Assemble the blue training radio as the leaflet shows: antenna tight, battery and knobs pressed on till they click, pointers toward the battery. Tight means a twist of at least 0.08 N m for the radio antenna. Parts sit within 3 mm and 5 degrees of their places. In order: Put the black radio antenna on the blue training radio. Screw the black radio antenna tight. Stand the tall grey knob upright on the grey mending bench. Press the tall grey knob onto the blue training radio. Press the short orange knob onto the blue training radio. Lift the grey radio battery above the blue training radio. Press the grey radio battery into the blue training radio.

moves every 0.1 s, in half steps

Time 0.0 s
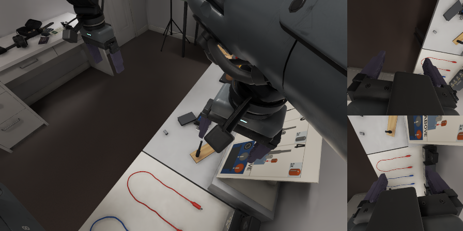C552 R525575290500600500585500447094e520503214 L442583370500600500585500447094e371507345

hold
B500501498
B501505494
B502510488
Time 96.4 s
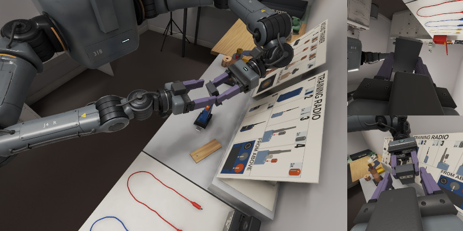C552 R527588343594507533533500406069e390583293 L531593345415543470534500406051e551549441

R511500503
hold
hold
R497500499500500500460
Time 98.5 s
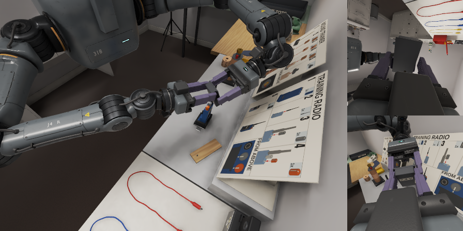C552 R528588344594508533533500406043e392583294 L531593344415543470533500406067e550549441

hold
hold
L511494503
L528486510
R495506506501504502500 L540478527500498494500
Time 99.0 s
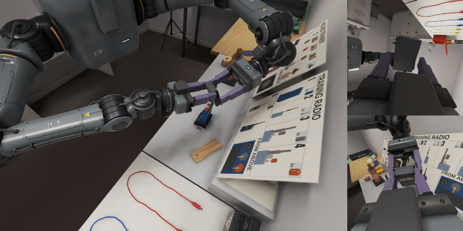C552 R528588344594508533533500406043e392583294 L533591346415543470534500406067e550548441

R486520515500512506500 L539472553501492483500
R475542533500524515500 L527478580503486470500
R463564551503534522500 L508492600506482458500
R462576560504542526500e538530513 L494508611509480453500
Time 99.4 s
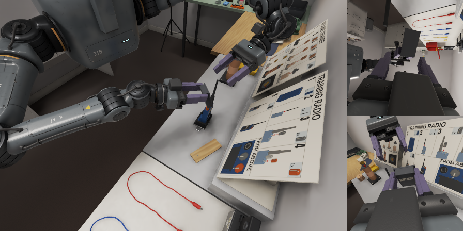C552 R523597350597518517517503401043e392586294 L539587361429560463542494409067e550538461

R471582563503548529500e574538523 L493520611508480451500
R488582564503550529500e607552542 L494532609506482452500
R501582565502552527500e624568564 L495544606507482454500
R515580562501552525500 L494550596507482460500
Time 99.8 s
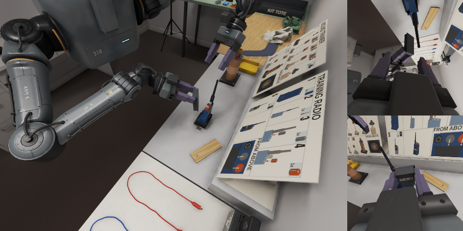C552 R520615363591538482479505402043e412597303 L537594385461582458551482416067e546538490

R530576562500550521500 L495548579506486467500
R539566551501542516500 L497538557504490474500
R545550530500530513500 L499526536503494482500
R540534508500518508500 L497514518501496491500
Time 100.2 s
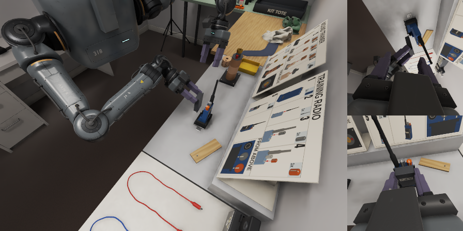C552 R527629374575549456450500414043e434608324 L536602399483589458554473420067e543545502

R530516495501508504500 L500506506
R518504490 L500500500
hold
R502500499
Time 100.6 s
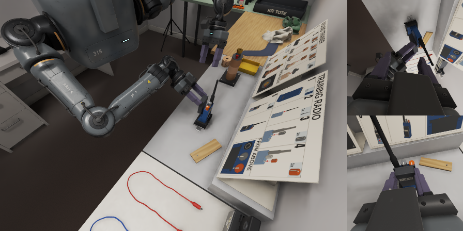C552 R532631373573550454446500416043e436609327 L536603400484590458554473420067e542546503

hold
hold
R502500499
R505502496499500498500
R507504496
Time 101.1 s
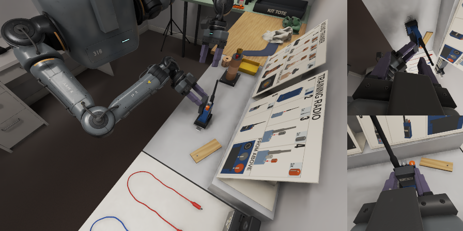C552 R532632372573550454447500415043e436609327 L536603400484590459554473420067e542546503

R507506496499500498500
R505508496
R504510499
R502510499
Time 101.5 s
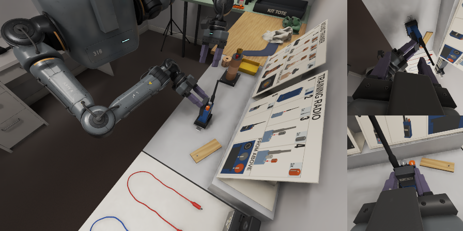C552 R533634372574549454447500415043e437608326 L536603400484590459554473420067e542546503

R500510500
R500510500
R499512498
R500512500
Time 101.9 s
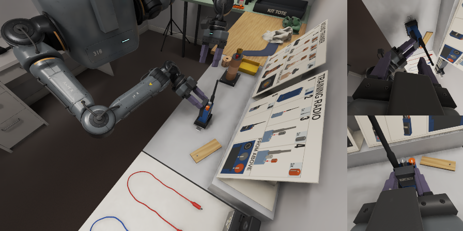C552 R533636372574549454447500415043e437607326 L536603400484590459554473420067e542546503

R500510500
R500510500
R500510500
R500510500
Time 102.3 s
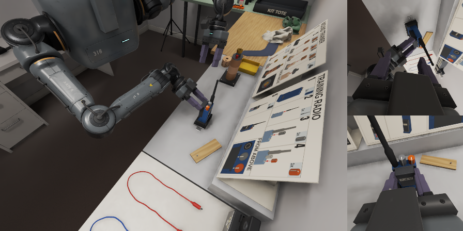C552 R533639372574549454447500416043e437607326 L536603400484590459554473420067e542546503

R501510502
R501510502
R500512500
R500512500
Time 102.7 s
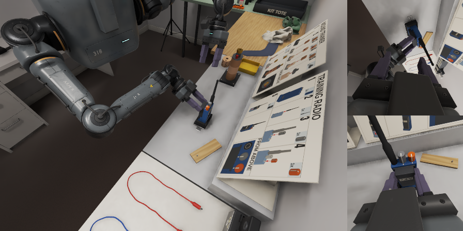C552 R533641372574549454447500415043e437606326 L536603400484590459554473420067e542546503

R500510500
R500510500
R500510500
R500510500
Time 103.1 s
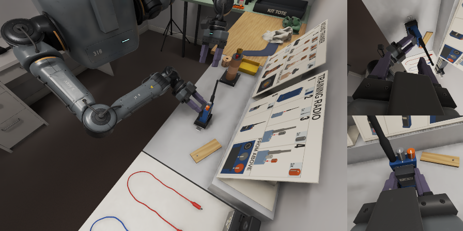C552 R533644372574549454447500416043e438606326 L536603400484590459554473420067e542546503

R500510500
R500510500
R500512500
R500512500
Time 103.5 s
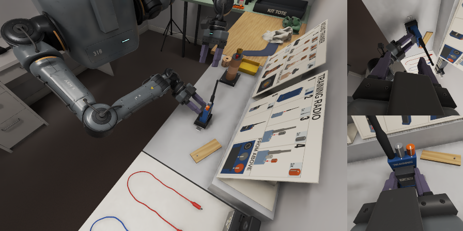C552 R533646372574549454447500415043e438606326 L536603400484590459554473420067e542546503

R500510500
R500514500
R500520500
R500524500500498500500
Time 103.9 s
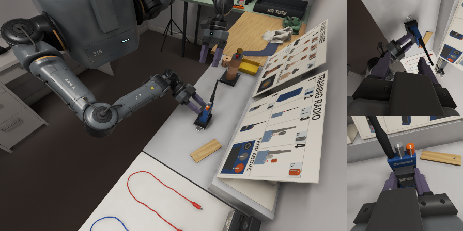C552 R533646372574548453446500416043e439604326 L536603400484590458554473420067e542546503

R500528500
R498500501501500502500
R498498501
hold
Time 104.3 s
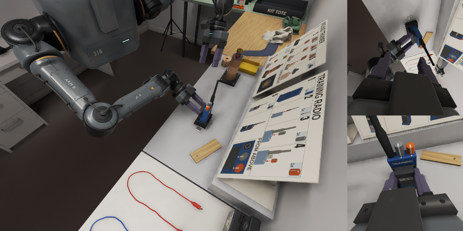C552 R533647372574548453447500415043e439604326 L536603400484590459554473420067e542546503

hold
hold
hold
R500494500501500502500
R500492500
